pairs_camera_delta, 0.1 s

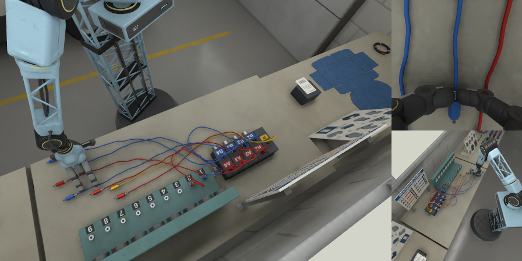R -525 158 886, -9 51 85, 47 78 -42, 0, tips 0 -15 157, 30 121 160, 0 9 160, -30 118 163. Base. Camera 907, 6 -44 -89

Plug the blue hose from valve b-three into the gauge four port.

position x=+7 y=-12 z=-26 rotation rx=-1.1 ry=+2.3 rz=+0.7 grip=-1 thumb thumb_x=+0 thumb_y=+3 thumb_z=-2 index index_x=+0 index_y=-3 index_z=+3 middle middle_x=+0 middle_y=-6 middle_z=-4 ring ring_x=+0 ring_y=+3 ring_z=-3 | base forward=+0 left=+0 turn_left=+0.0
